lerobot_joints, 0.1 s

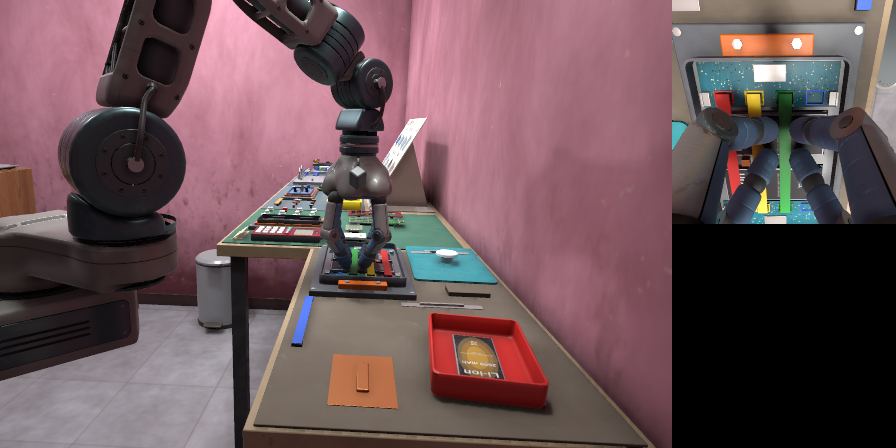R joints 65 -61 11 117 0 52 -96, 463 -179 36, 0 0 -100, -2 100 0, 21, tips 0 -20 158, 20 0 157, 0 20 157, -20 0 157. Torso joints 507. Base. Camera -26 -689 240, 64 74 -21, 76 -65 3
{"j1.pos": 65.3, "j2.pos": -60.5, "j3.pos": 11.4, "j4.pos": 116.5, "j5.pos": 0.1, "j6.pos": 52.0, "j7.pos": -96.0, "grip.pos": 13, "thumb_x.pos": 0.0, "thumb_y.pos": -20.1, "thumb_z.pos": 157.6, "index_x.pos": 20.0, "index_y.pos": 0.0, "index_z.pos": 157.5, "middle_x.pos": 0.0, "middle_y.pos": 20.3, "middle_z.pos": 157.5, "ring_x.pos": -20.3, "ring_y.pos": 0.0, "ring_z.pos": 157.2, "t1.pos": 506.9, "forward.pos": 0.0, "left.pos": 0.0, "turn_left.pos": 0.0}

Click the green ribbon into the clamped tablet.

{"j1.pos": 65.3, "j2.pos": -60.5, "j3.pos": 11.7, "j4.pos": 116.6, "j5.pos": 0.0, "j6.pos": 51.8, "j7.pos": -96.0, "grip.pos": 8, "thumb_x.pos": 0.0, "thumb_y.pos": -15.1, "thumb_z.pos": 157.6, "index_x.pos": 15.0, "index_y.pos": 0.0, "index_z.pos": 157.5, "middle_x.pos": 0.0, "middle_y.pos": 15.3, "middle_z.pos": 157.5, "ring_x.pos": -16.3, "ring_y.pos": 0.0, "ring_z.pos": 157.2, "t1.pos": 506.7, "forward.pos": 0.0, "left.pos": 0.0, "turn_left.pos": 0.0}
